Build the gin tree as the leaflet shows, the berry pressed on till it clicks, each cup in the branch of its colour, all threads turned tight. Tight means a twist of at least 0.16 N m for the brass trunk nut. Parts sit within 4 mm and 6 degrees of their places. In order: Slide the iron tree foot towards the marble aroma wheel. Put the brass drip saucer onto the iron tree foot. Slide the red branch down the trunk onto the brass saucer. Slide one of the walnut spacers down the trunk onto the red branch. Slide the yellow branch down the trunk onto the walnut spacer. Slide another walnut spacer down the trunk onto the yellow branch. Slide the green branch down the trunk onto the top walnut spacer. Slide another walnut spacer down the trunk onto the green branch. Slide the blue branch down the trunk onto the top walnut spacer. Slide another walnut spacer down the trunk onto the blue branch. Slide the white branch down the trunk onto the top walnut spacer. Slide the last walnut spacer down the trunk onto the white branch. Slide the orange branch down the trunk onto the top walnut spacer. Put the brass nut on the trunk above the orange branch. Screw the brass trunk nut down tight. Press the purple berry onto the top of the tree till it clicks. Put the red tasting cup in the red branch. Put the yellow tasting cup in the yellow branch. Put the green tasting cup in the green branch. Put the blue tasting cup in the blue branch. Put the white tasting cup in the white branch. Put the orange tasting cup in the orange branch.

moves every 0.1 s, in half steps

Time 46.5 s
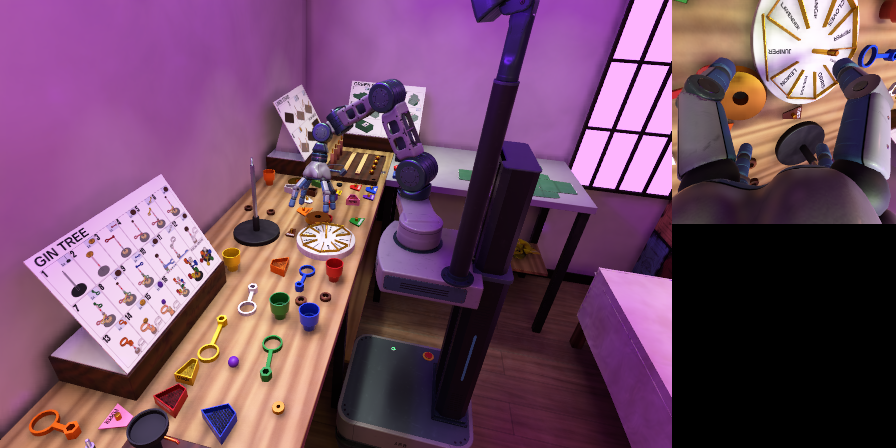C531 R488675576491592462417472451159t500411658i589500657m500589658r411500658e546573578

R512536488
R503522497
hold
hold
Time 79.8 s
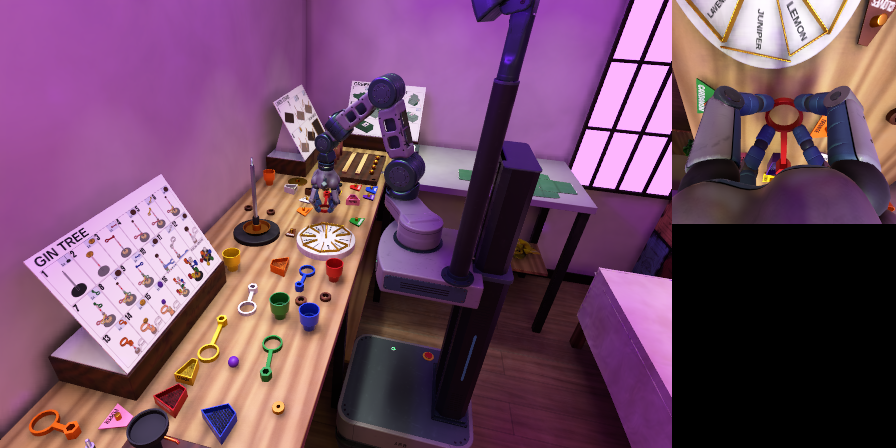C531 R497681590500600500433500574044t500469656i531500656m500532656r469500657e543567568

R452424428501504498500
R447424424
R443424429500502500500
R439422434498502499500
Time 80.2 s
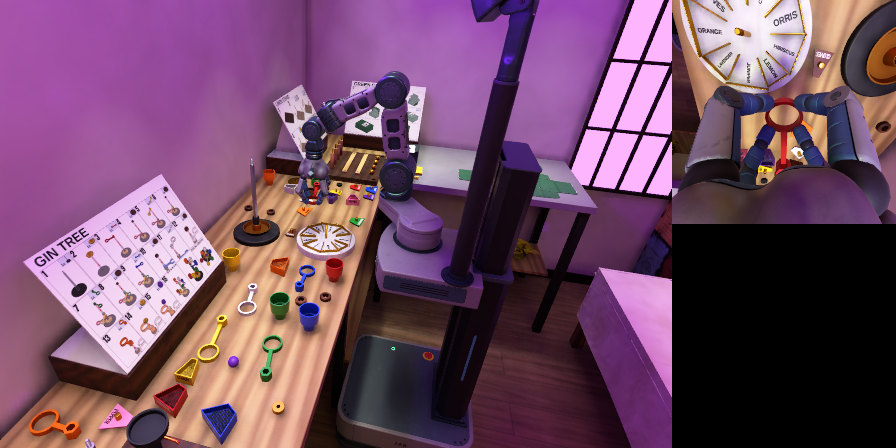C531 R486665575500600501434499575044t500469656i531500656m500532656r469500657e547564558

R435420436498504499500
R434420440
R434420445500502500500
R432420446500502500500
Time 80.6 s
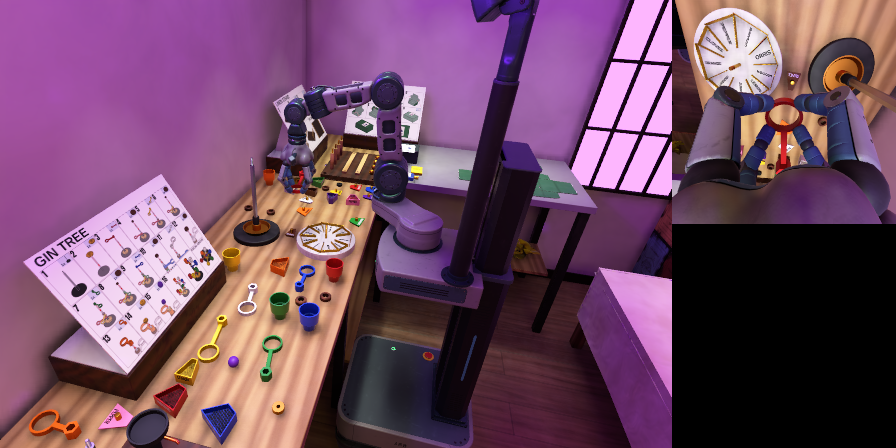C531 R472647562500600500436500577044t500469656i531500656m500532656r469500657e542563553

R430420445500502500500
R430420445500504500500
R427424446
R423426446500504500500
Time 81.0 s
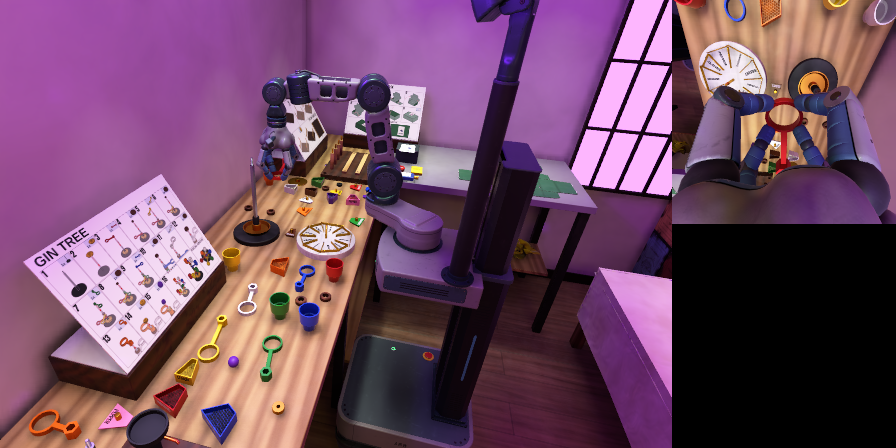C531 R457630551500600500438500578044t500469656i531500656m500532656r469500657e531564548

R427438452500506500500
R437454459500506500500
R445464466500506500500e438510461
R445468471500506500500e436512456
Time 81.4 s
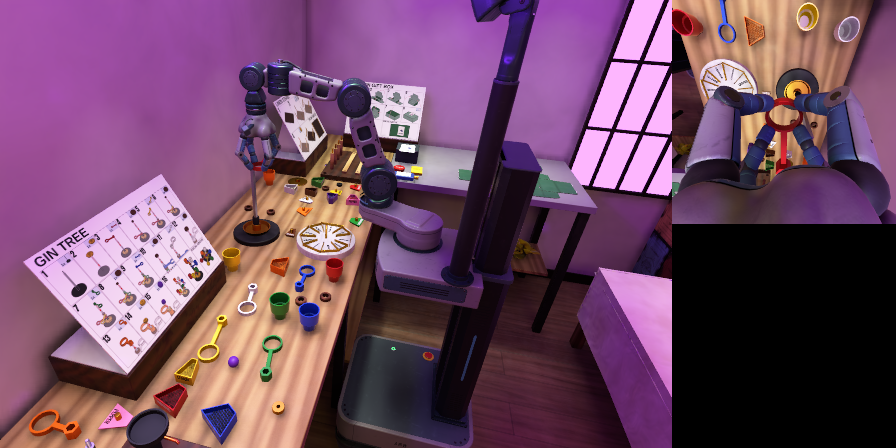C531 R445620543500600500441501581044t500469656i531500656m500532656r469500657e517567541

R430472465500510500500
R419478465502512501500
R431490474502512501500
R453500483502508501500
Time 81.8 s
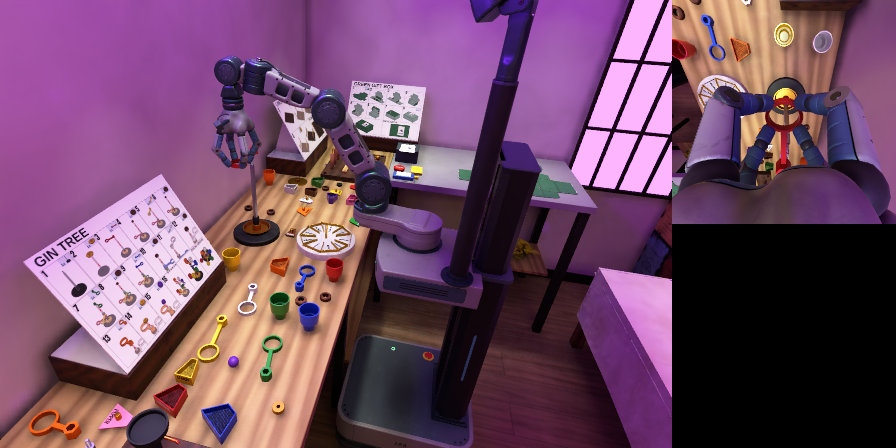C531 R430616536501600500448500585044t500469656i531500656m500532656r469500657e500573534

R477502493
R493500501500502500500
R499500502
hold
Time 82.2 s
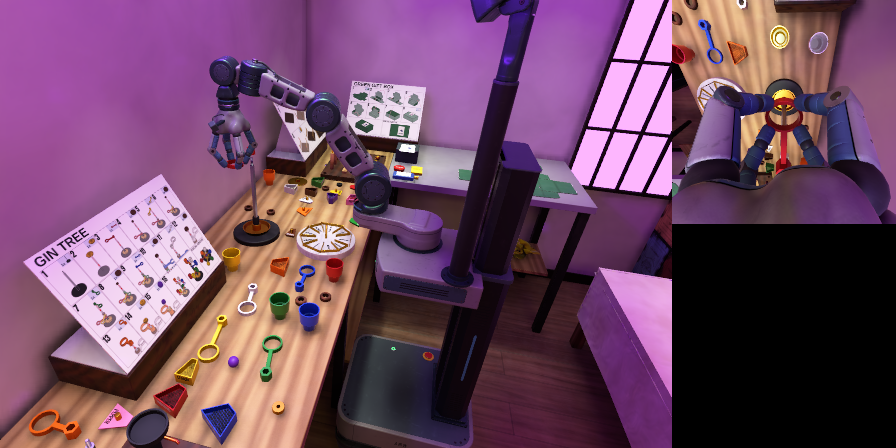C531 R428616536501600500449501586044t500469656i531500656m500532656r469500657e496576533

hold
R502508501
R503520499502498501500
R503534497
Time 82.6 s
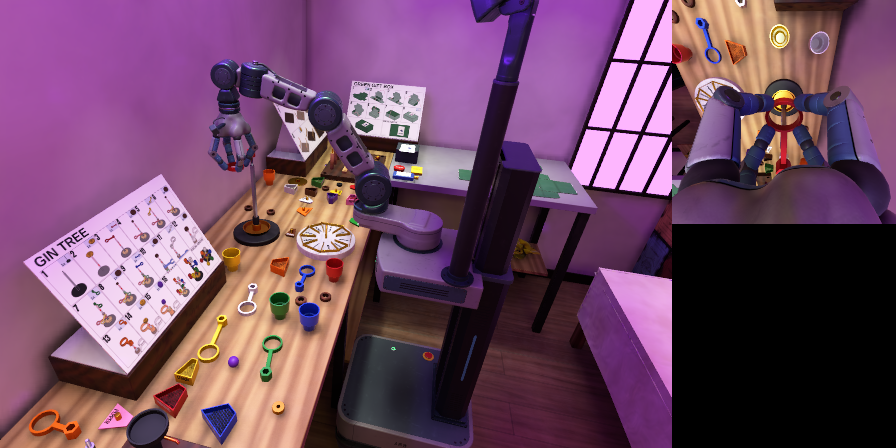C531 R429620535500600501448500586044t500469656i531500656m500532656r469500657e497575533

R503542499
R502536501
R500528500
R500522500
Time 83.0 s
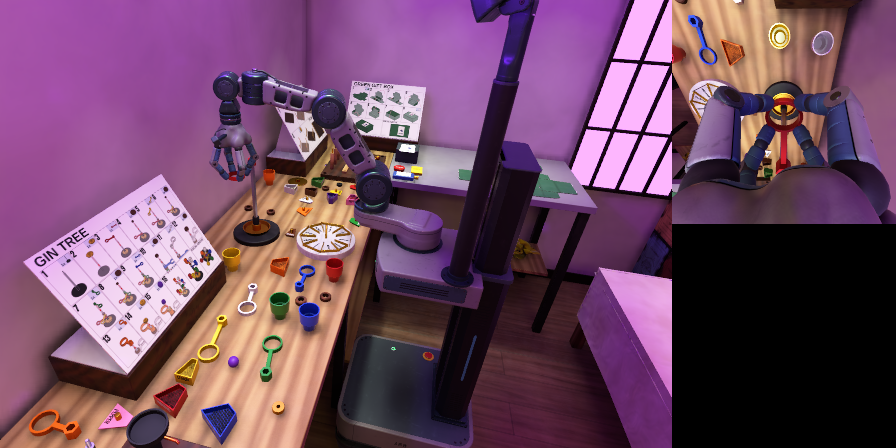C531 R429627535500600501448500586044t500469656i531500656m500532656r469500657e500574535

R500518500
R499510502
hold
hold
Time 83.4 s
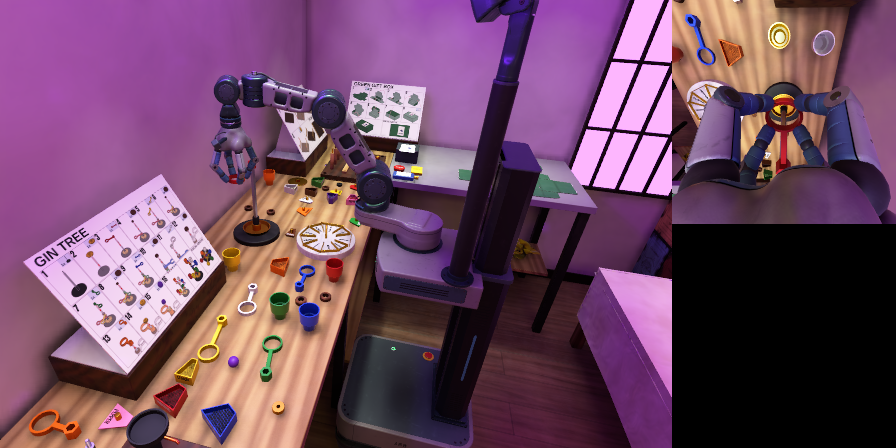C531 R429629535500600500448500586044t500469656i531500656m500532656r469500657e500574536

hold
R500516500e501512524
R500534500e499532543
R499554502e499550545
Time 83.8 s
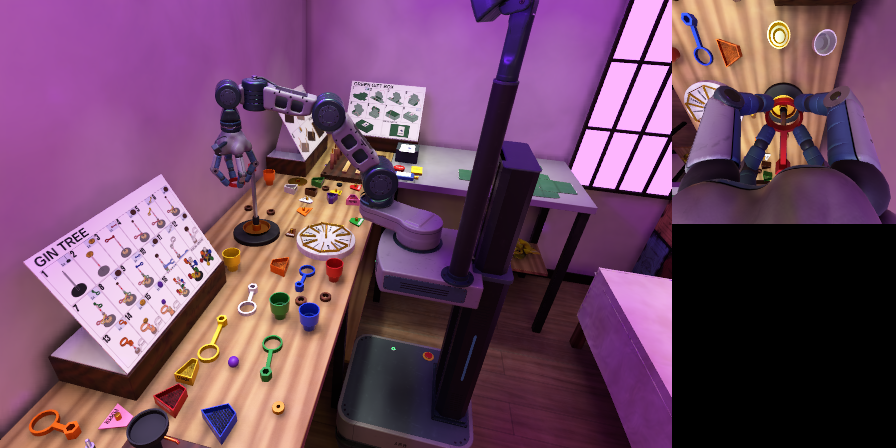C531 R429633535500600501448500586044t500469656i531500656m500532656r469500657e499578541

R502568501e501568535
R502576501e505574524
R502576501e507572514
R500574500
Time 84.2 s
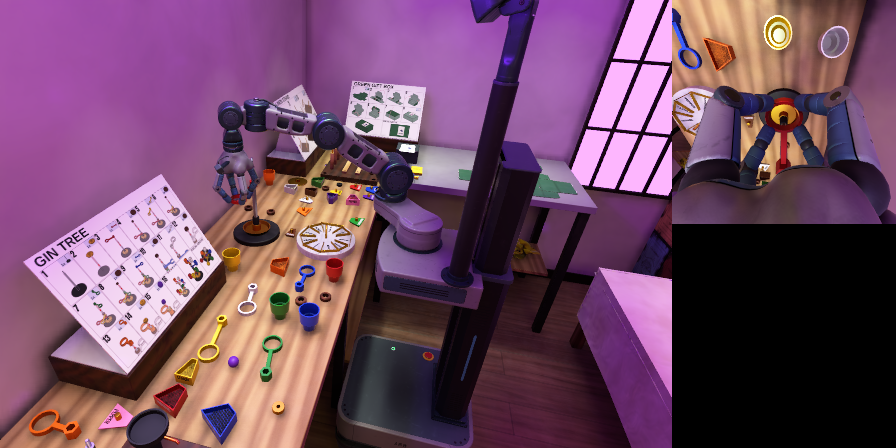C531 R429649535500600501448500586044t500469656i531500656m500532656r469500657e499593546

R500574500
R500574500e511518494
R500572500e512496488
R503568499e509506495
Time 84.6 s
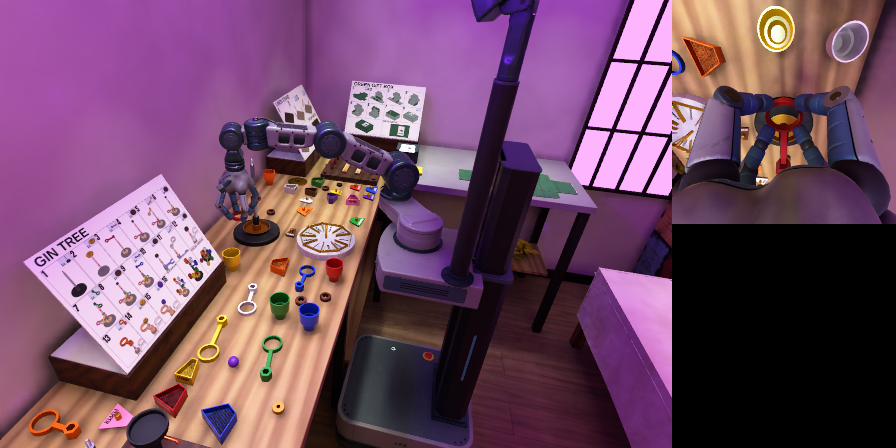C531 R429664535501600500448500586044t500469656i531500656m500532656r469500657e500600546

R502570501t500521491m500465481r535500481e506520500
R500554500
R500538500
R500524500
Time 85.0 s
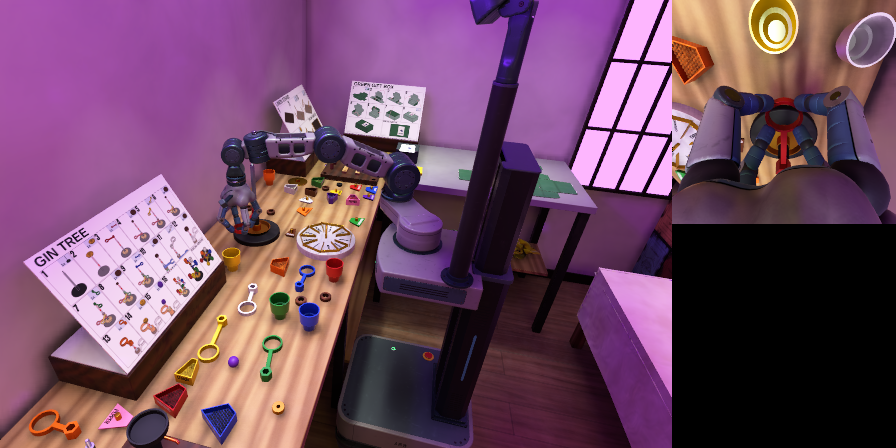C531 R429675535500600501448500586044t500469656i531500656m500532656r469500657e500604546

R500518500
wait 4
R500500500t500511496i482500492m500481492r519500492
Rt500499500i501500500m500499500r501500500
Rt500498500i502500500m500502500r498500500
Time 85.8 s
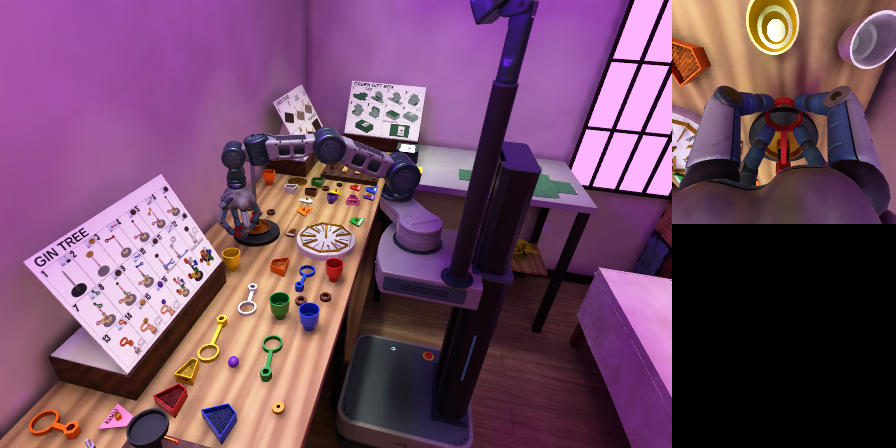C531 R429677535500600501448500586046t500468656i533500657m500533657r467500657e500605546

Rt500496500i504500500m500504500r496500500
Rt500492500i508500500m500508500r491500500
Rt500491501i508500500m500509500r491500500
Rt500494501i506500501m500506501
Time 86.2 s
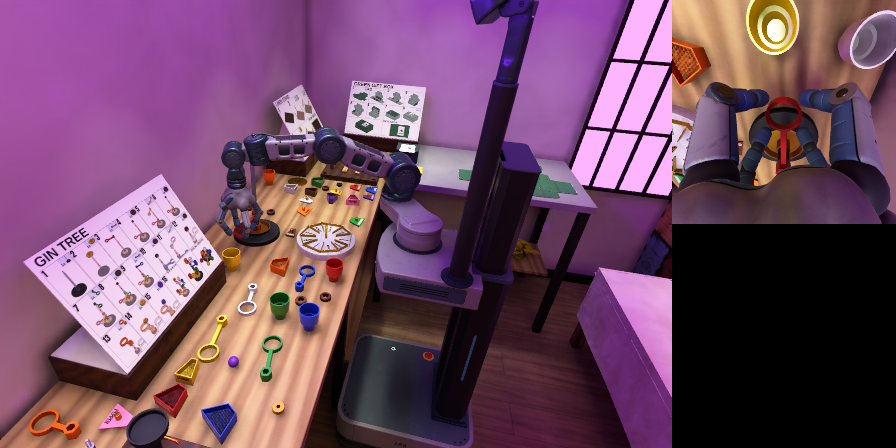C531 R429677535500600501448500586063t500459657i540500657m500541657r459500657e500605546

hold
R502492501r499500500
R502476501
R519460501499498502500
